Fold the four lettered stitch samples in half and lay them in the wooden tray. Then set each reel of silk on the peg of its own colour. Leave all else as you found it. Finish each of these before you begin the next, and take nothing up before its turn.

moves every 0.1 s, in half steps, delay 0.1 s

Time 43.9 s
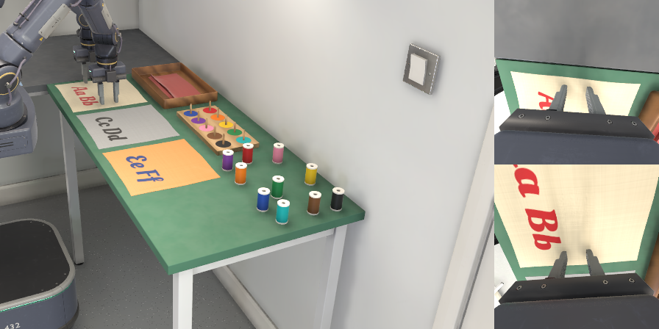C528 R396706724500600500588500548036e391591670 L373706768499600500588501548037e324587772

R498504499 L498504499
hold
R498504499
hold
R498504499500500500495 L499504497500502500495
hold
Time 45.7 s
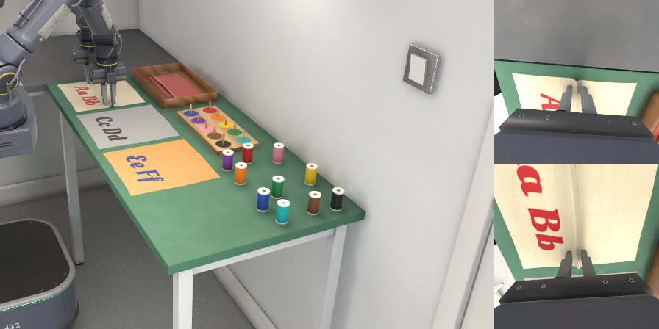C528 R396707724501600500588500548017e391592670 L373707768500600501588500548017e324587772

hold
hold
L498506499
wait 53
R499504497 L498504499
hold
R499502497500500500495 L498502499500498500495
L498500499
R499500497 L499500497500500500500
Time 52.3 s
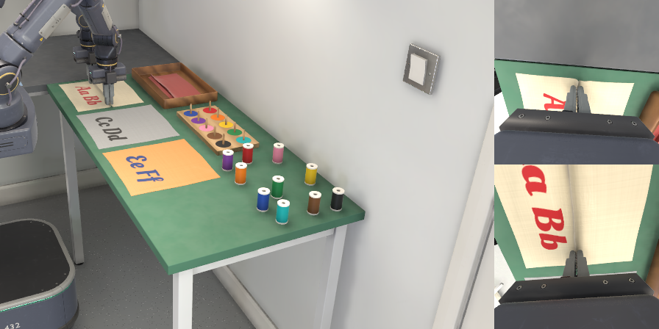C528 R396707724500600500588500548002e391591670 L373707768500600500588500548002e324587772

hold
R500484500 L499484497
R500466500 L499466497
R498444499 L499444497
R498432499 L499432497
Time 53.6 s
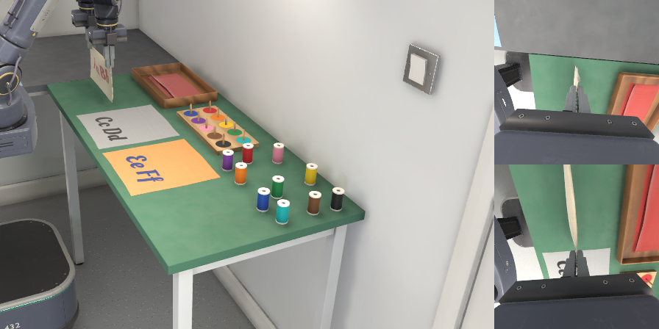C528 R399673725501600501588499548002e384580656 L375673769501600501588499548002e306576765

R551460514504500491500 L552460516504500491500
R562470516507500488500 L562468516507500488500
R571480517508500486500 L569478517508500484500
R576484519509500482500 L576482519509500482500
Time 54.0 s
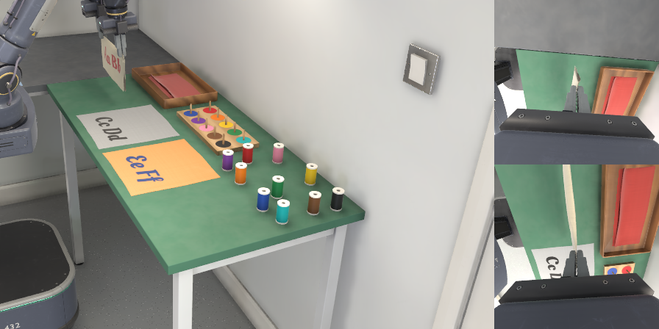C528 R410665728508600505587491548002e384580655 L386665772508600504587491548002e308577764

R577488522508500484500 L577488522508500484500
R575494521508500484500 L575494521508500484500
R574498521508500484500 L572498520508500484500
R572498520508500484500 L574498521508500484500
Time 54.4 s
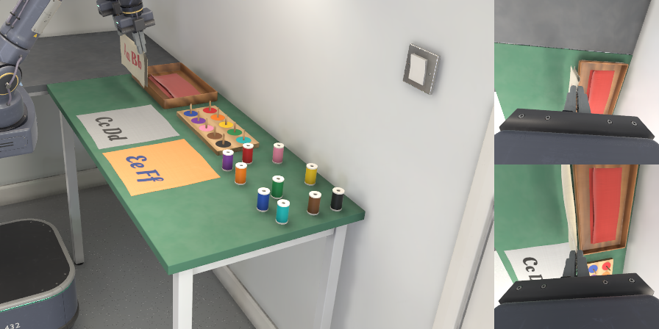C528 R425664733519598510586479547002e386582657 L401663777519598510586479547002e315579765

R572496520508500486500 L572498520508500486500
R571498522508500486500 L572498520508500486500
R571500522508500486500 L571498522508500486500
R572500524508500486500 L572498524508500486500
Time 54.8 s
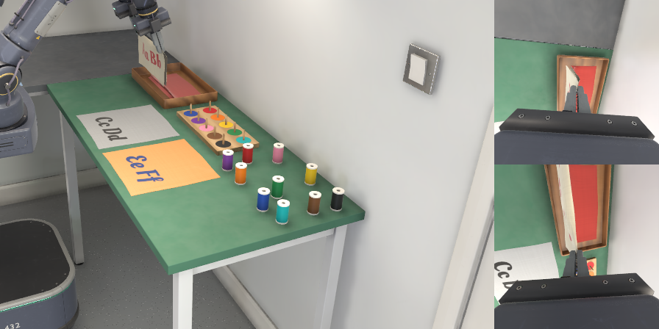C528 R440663738528595515583468546002e390586661 L417663781528595515583468546002e324583766

R570500524508500486500 L570498525508500486500
R569500527508500486500 L570500525508500486500
R571502528508500486500 L571504528508500486500
R572508531508500486500 L572508531508500486500
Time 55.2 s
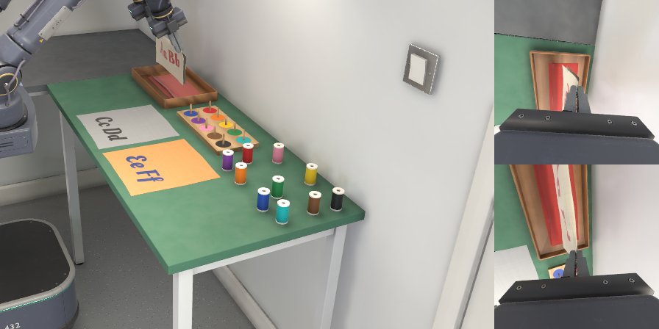C528 R455664744537591520579458544002e394591665 L431663787537591520580458544002e333589766

R566514528505500487500 L565512530507500488500
R557520529504500489500 L560518528504500489500
R541528521 L543528521
R529534514 L528536516501500496500
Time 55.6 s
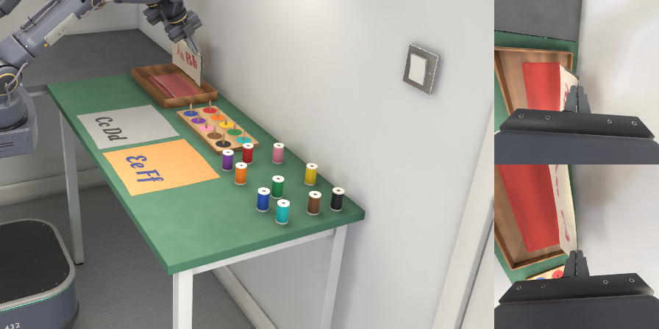C528 R468667750544587523576451542002e398600672 L445667794543587523576451542002e342597767

R517534507 L514534508
R507526503 L507528505
R502516501 L502514501
hold
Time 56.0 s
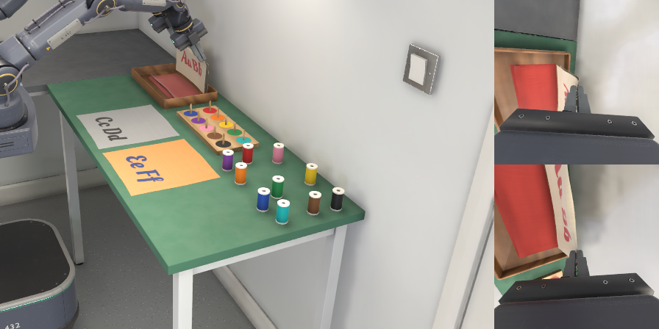C528 R472674752544587524576450542002e401606675 L448674795544587524576450542002e347602768

hold
hold
hold
hold
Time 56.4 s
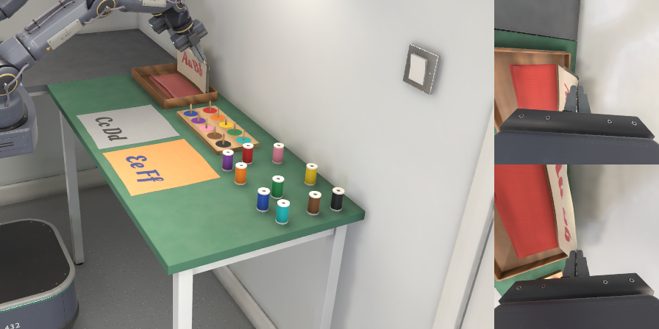C528 R472674752544587524576450542002e401606676 L448674795544587524576450542002e347603768

R496498499
hold
hold
R498496499
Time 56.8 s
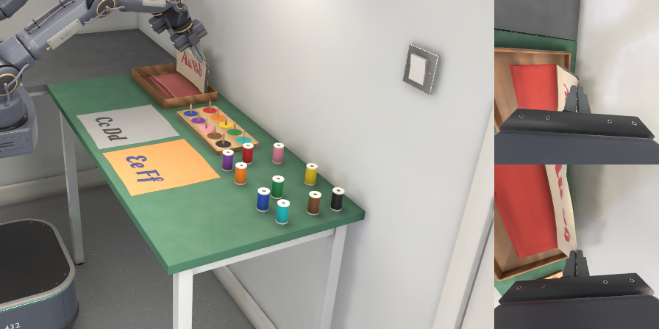C528 R472674752544587524576450542002e401606675 L448674795544587524576450542002e347603768

hold
hold
hold
hold
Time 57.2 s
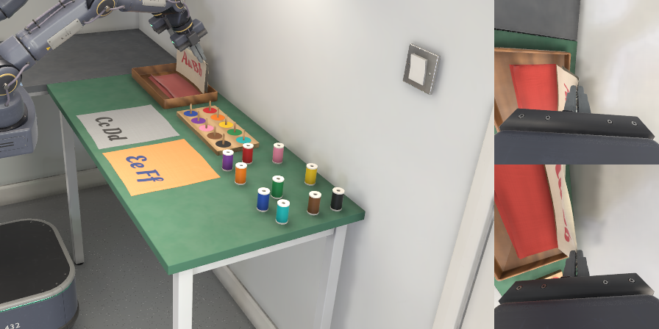C528 R472674752544587524576450542002e401606676 L448674795544587524576450542002e347603768

R491506494 L491504494
R484514492 L484514492
R475522486 L475522488
R470528484 L470528484
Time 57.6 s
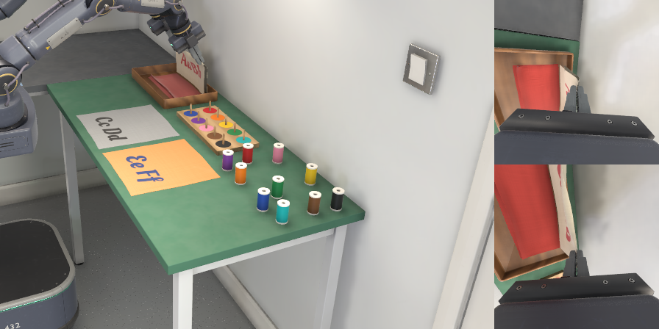C528 R470676751544587524576450542002e401605675 L446676794544586524576450542002e346602768

R467532480 L466530482
R467532480 L467532480
R467532480 L466532482
R464532482 L466532482
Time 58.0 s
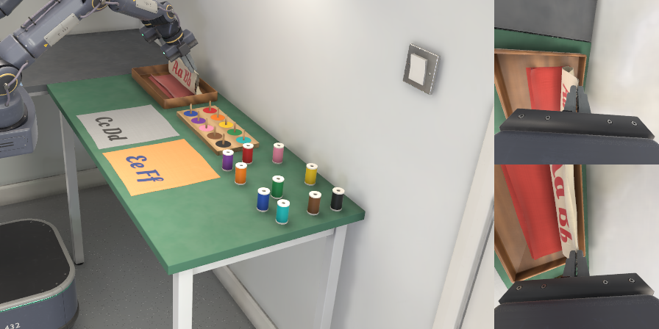C528 R463683747544587524576450542002e399601673 L440683791544586524576450542002e343598768

R466530482 L467530480
R464532482e495494496 L467532480
R467532480 L467532480
R469534481 L466534482
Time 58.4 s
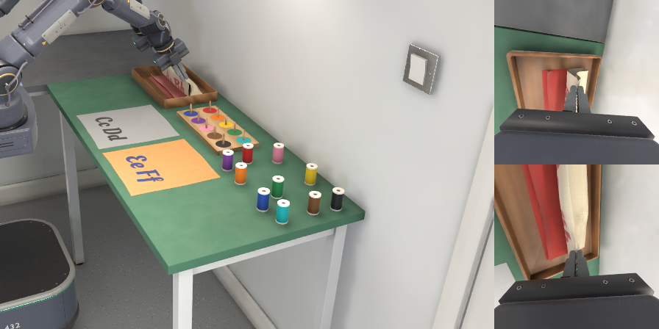C528 R457690744544587524576450542002e397598672 L433690787544586524576450542002e342596766

R468534483 L466534482
R468534483 L468534483
R470530484 L472530484
R474526485 L475524486
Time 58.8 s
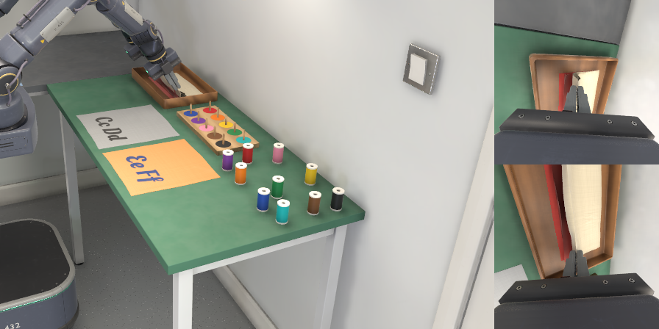C528 R451697740544587524576450542002e394597673 L427697784544586524576450542002e342594763

R479520487 L479520487
R486512492 L484514492
R491506494 L491506494
hold
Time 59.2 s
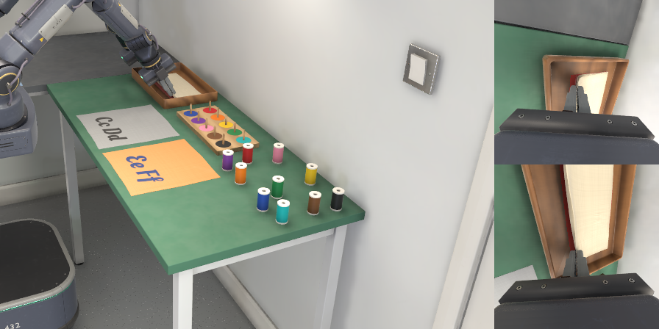C528 R447701738544587524576450542002e392596675 L423701782544587524576450542002e343593760

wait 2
R498498499500500500511 L498498499500500500511
L496498499
R496496499
L497496497
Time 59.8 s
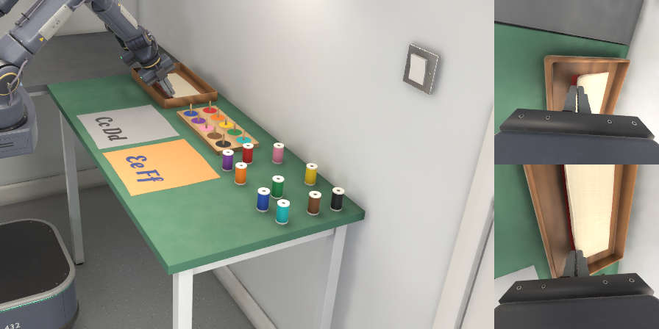C528 R447701738544587524576450542002e392596675 L423701782544587524576450542010e343593760

R497496497 L497496497
R495498496 L495496496
R493498495 L493496497
R490496494 L490496494
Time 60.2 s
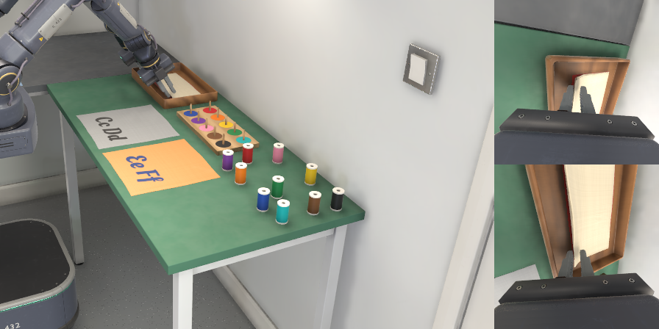C528 R446700738544587524576450542013e392595675 L422700781544587524576450542013e343593760

R490494494 L488494493
R488490493 L488492493
R487486495 L487488495
R487480495 L488482493
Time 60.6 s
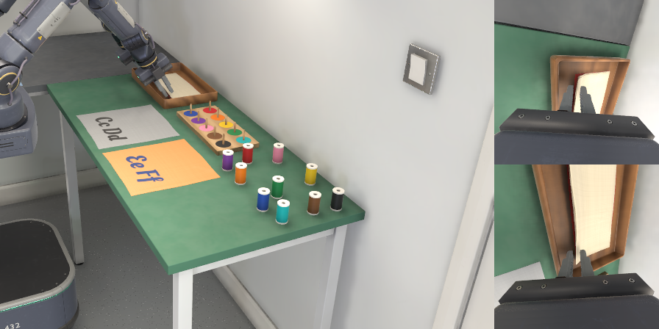C528 R444699737544587524576450542013e390594675 L420699780544587524576450542013e342591759

R484472492 L486470492
R481462488500500500507 L483462489500500500507
R477456487 L477456487
R477456489 L477456487
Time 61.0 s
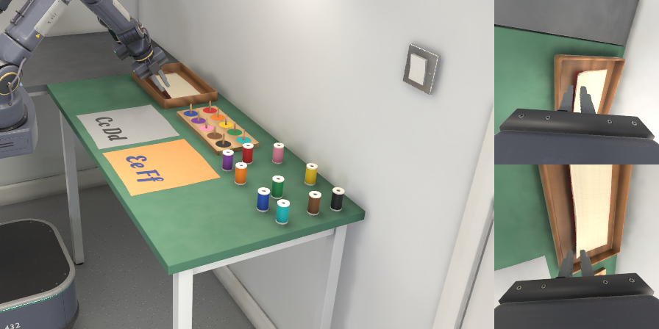C528 R441693735544587524576450542013e388590671 L417693779544587524576450542013e337587758

R484470492 L482470491
hold
hold
hold
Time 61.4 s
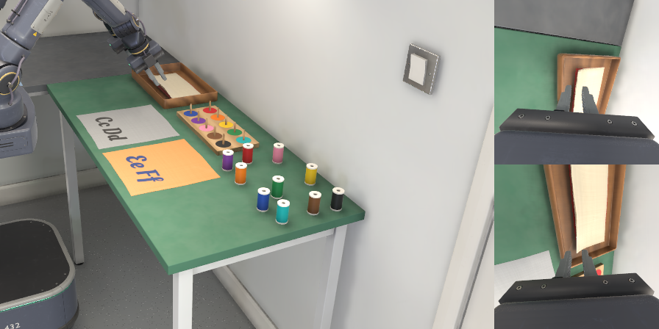C528 R439688734544587524576450542020e385586667 L415688777544587524576450542020e332583758

hold
hold
R491494479499500504503 L492494477499500504503
R485492455497500507506 L485492455497500507506
R478488425495500513500 L478488425495500513500
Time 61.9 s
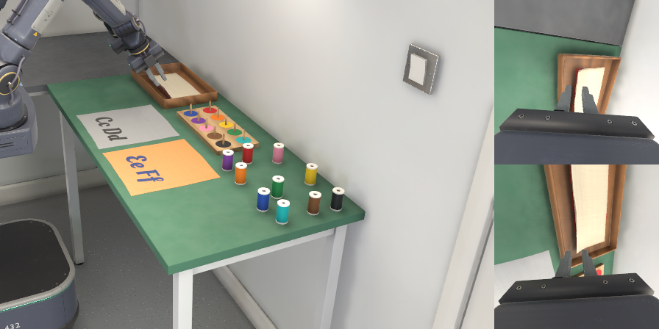C528 R438688733543587523576451542020e386585666 L414688776543587523576451542020e332583758

R475490406492500516509 L475490406492500516509
R475494400491500518500 L476492398491500518500
R476500398490500520503 L477498396490500520503
R480504398489500522500 L480504398490500520500
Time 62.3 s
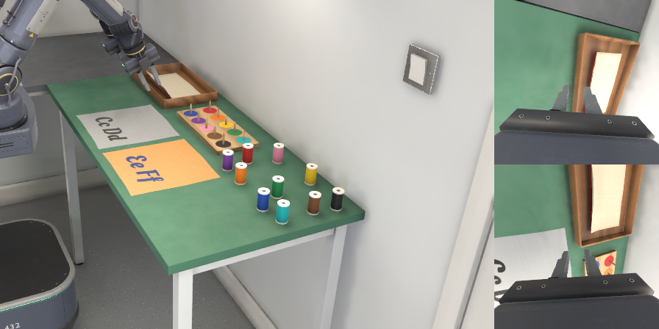C528 R434687715534592519581461545029e386581652 L410686759534592519581461545029e331581753

R483506396487500521500 L483506396488500519500
R486508395488500519500 L485510397487500521500
R486512395490500520503 L486512395487500521503
R487516396490500520500 L488516394490500520500
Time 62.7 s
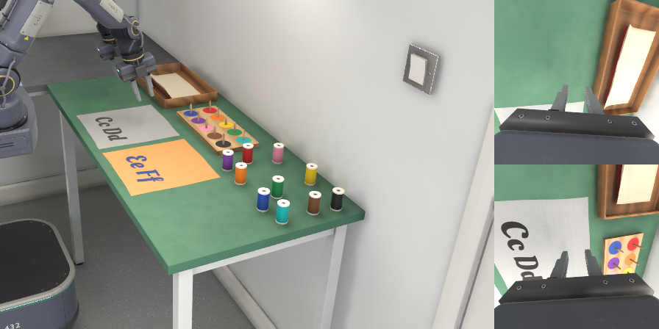C528 R431688694521597511585476547032e386580638 L407688738521597511585477547032e336582748

R492518396489500522500 L492518396490500520500
R495520405488500519500 L495520405491500518500
R496520417490500515500 L496520417490500515500
R497516436493500512500 L497516436493500512500
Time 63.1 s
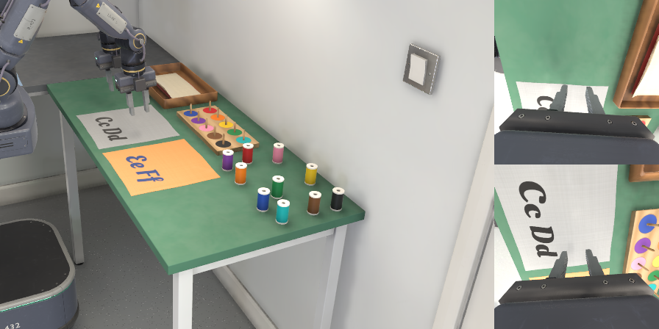C528 R430692673507600504587492548035e386580628 L406691717507600504587492548035e344586741

R498510456494500509500 L497512458494500509500
R498504478 L498506478
hold
R497498501500500500500
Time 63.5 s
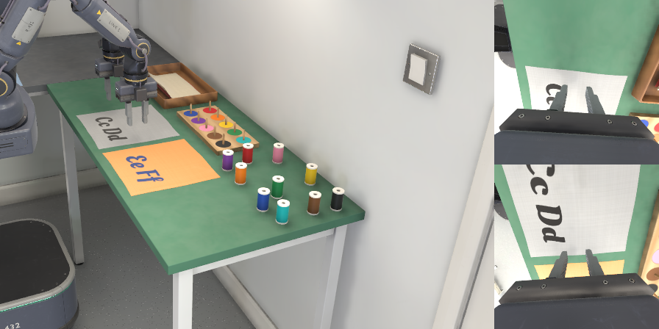C528 R430695663500600500587500549035e387582625 L406694707500600500587500549035e349590738

hold
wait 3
L497500503
R499498504 L499500504
hold
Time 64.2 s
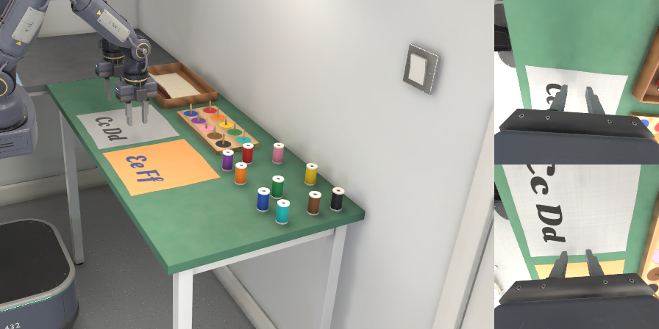C528 R430695663500600500587500549035e387582625 L406695707500600500587500549035e349590738

hold
hold
R496516499 L497516501
R496534499500502500500 L497534501499502502500
R498544499 L497546503
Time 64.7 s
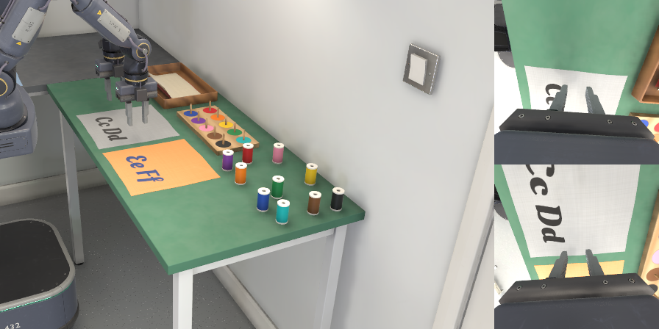C528 R430695664500600500587500549035e388582626 L406695707501600500587499548035e350591738

R499540502 L497542501
R496534500 L496534500
R496526499 L497526501
R498516499 L497516503
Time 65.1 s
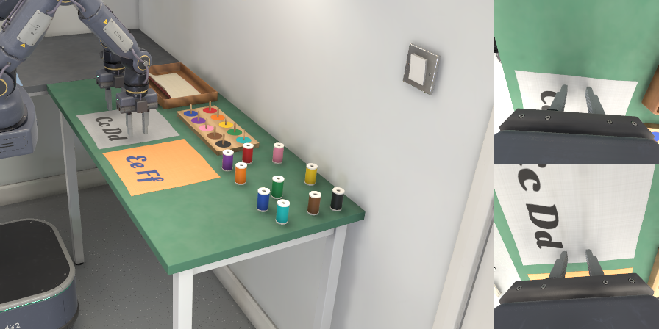C528 R429704664500600500588500548035e393586628 L406704707499600500588501548035e354595737

R497510501 L497510501
R497506501 L497506501
R497504501 L500504500
hold
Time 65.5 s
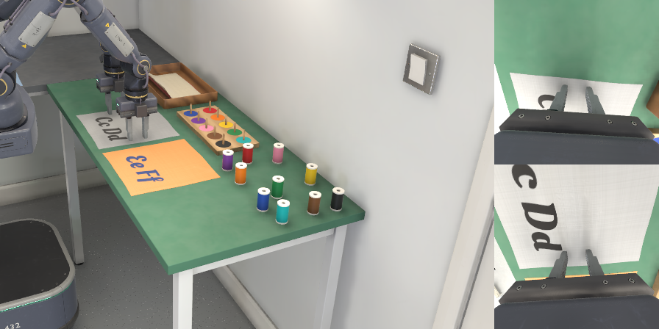C528 R429707663500600500588500548035e395587629 L406707708500600500588500548035e355596737

L497504501
R497504501500500500497 L497504501500500500497
hold
hold
hold
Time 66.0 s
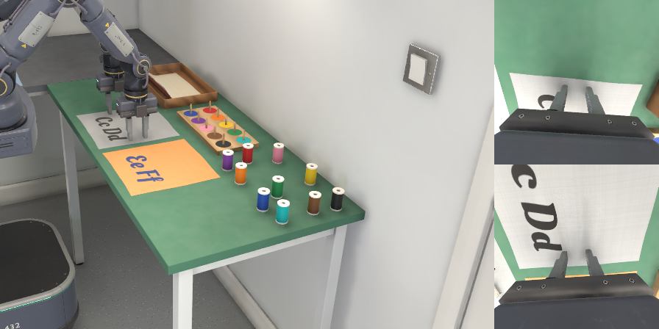C528 R430707663500600500588500548035e395587629 L406707708500600500588500548035e355596737

hold
hold
R497504501500500500493 L498504499500500500494
hold
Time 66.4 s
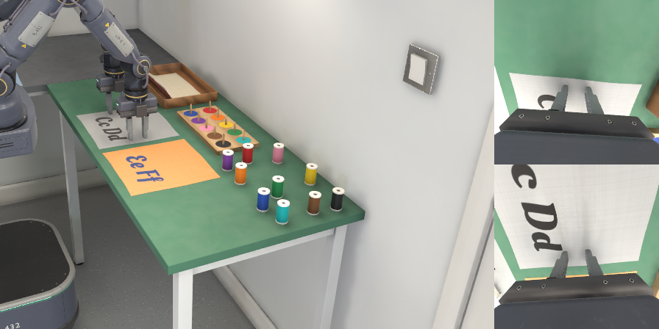C528 R430707663500600500588500548028e395587629 L406707708500600500588500548028e355596737

hold
R497504501500500500494 L498504499498500499493
hold
hold
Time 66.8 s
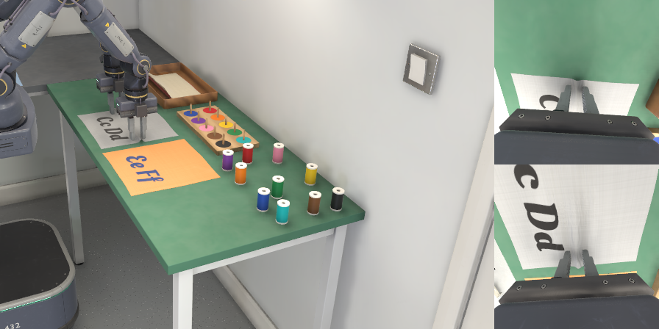C528 R430707664500600500588500548022e395587629 L406707708500600500588500548021e355596737

hold
R498504499500498500493 L496504500500500500494
hold
hold
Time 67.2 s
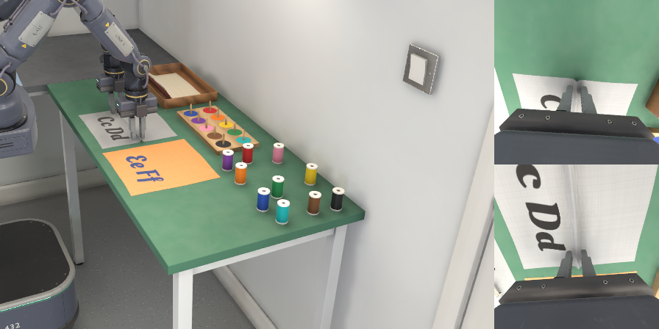C528 R430707664500600500588500548016e395587629 L406707708500600500588500548016e355596737

hold
R498504499500500500492 L497506501499500502493
hold
hold
hold
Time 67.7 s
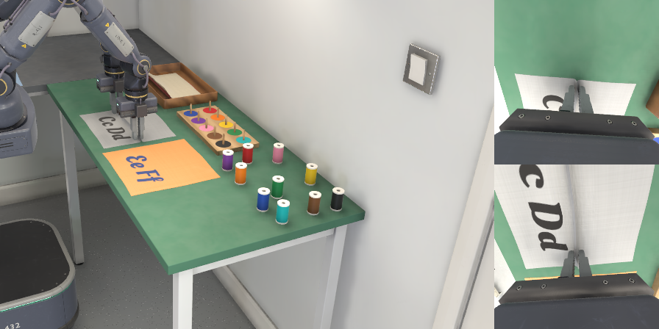C528 R430707664500600500588500548008e395587629 L406707708500600500588500548008e355596737

hold
hold
R498498499 L498498499
hold
hold
L497500501
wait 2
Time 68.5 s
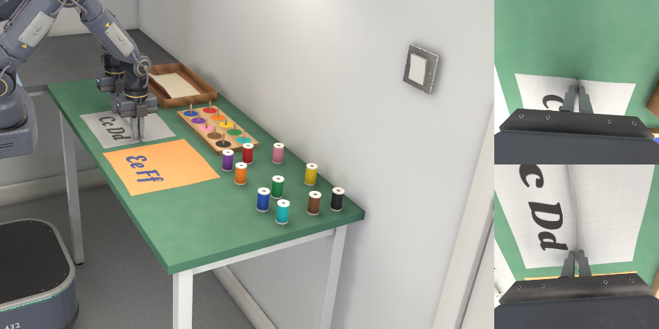C528 R430707663500600500588500548007e395587629 L406707708499600500588501548008e355596737

hold
R499500502500500500495 L497500501500500500495
hold
hold
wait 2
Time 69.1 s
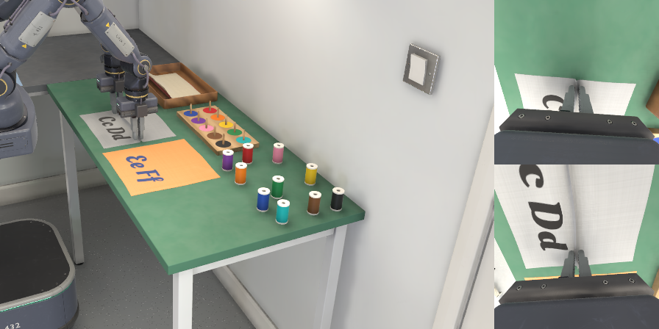C528 R430707663500600500588500548004e395587629 L406707708499600500588501548003e355596737

hold
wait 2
R497482501 L498482499
R497460501 L498462499
R496436500 L498436499
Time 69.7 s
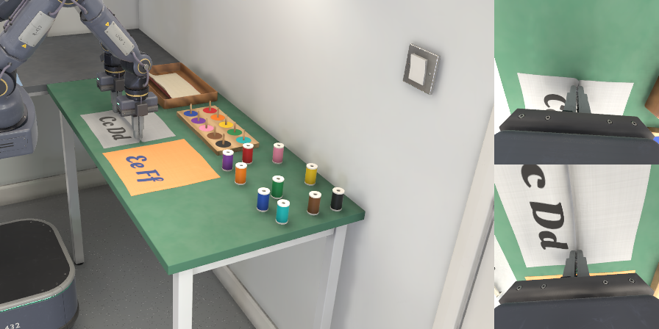C528 R430705664500600500588500548002e394586629 L406705708499600500588501548002e355596737

R497424501 L497422501
R497418501 L498416499501500498500
R499418502 L498418499
R499420504 L497422503
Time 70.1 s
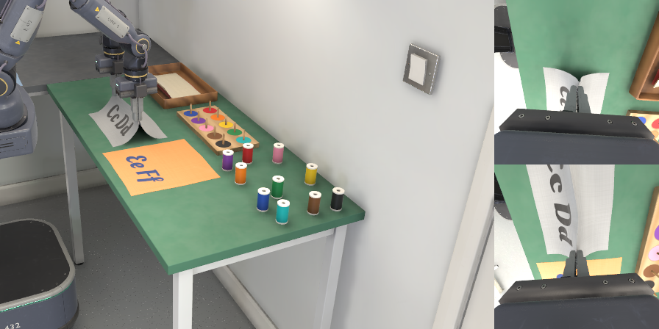C528 R430690664500600500588500548002e386581625 L406690707500600500588500548002e348589739

R498422510 L498422510
R498424527501500498500 L499424525501500496500
R499430545502500494500 L500428543502500494500
R501442558505500493500 L498442559502500494500
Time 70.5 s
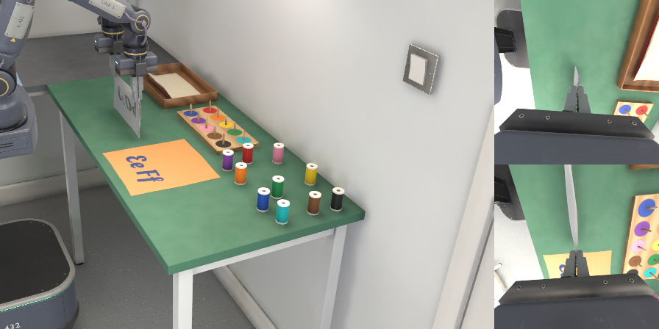C528 R430674667501600500588499548002e378577622 L406674711502600501588498548002e341584741

R500460565505500493500 L500460565502500494500
R500474571505500493500 L500474571505500493500
R501478578504500491500 L501480578506500491500
R503482585504500489500 L500482586506500490500
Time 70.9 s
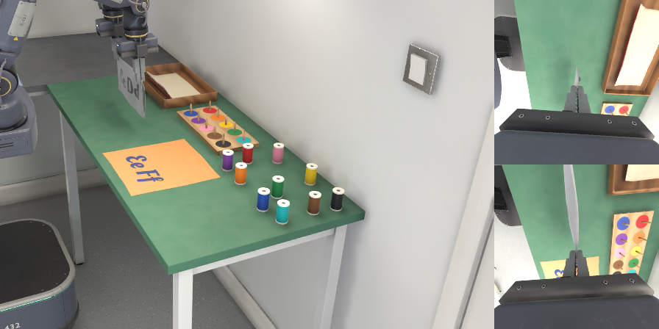C528 R430666681506600503587493548002e377576625 L406666724506600503588493548002e334580746

R504484588506500490500 L504484588506500490500
R508488587506500490500 L508488587507500488500
R513490587507500488500 L513492587507500488500
R517496582507500488500 L517494582507500488500
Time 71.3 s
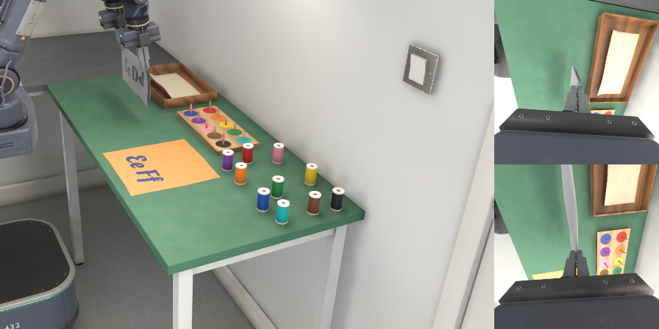C528 R432663698513599507587485548002e381577633 L408664742514599507587485547002e328579752

R522496580507500488500 L524496581507500488500
R528498576507500488500 L529498578507500488500
R534498578508500486500 L533498580507500488500
R535500579508500486500 L534498576508500486500
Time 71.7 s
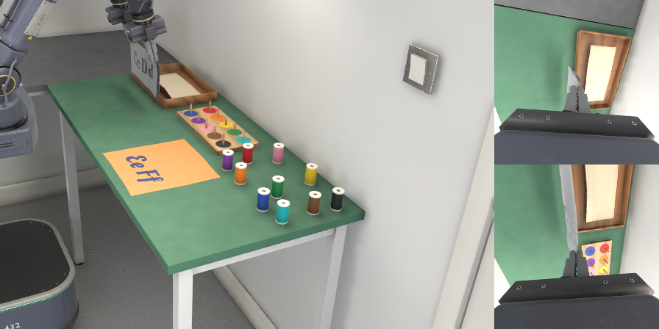C528 R437663715521597512585476547002e386580643 L413663759522597512585475546002e326580756

R538498578508500486500 L539498576508500486500
R544498573508500486500 L542498573508500486500
R548498569508500486500 L549498571508500486500
R554500560508500486500 L555498563508500486500
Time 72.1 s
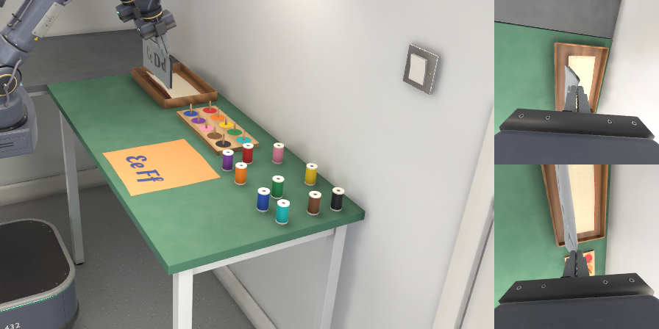C528 R445663731530594516582466545002e390585654 L421663774531594517582465545002e328583760

R558500555508500486500 L560500556508500486500
R567502553508500486500 L566504552508500486500
R570506551508500486500 L568508551506500485500
R568512546507500488500 L568512546505500487500
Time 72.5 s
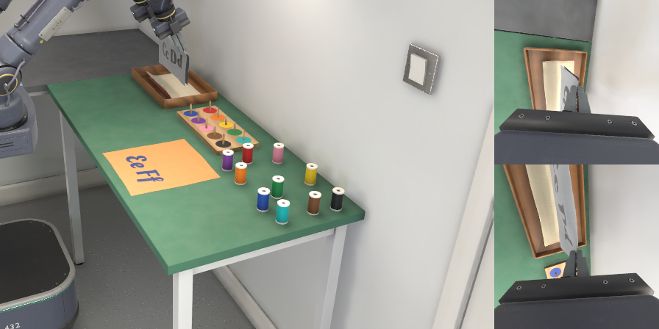C528 R458664743539590521579456543002e394592664 L434664787539590521579456542002e335588763

R563518542506500490500 L563516542506500490500
R550528531503500493500 L550526531
R535534520 L535532520
R522534511 L522534511
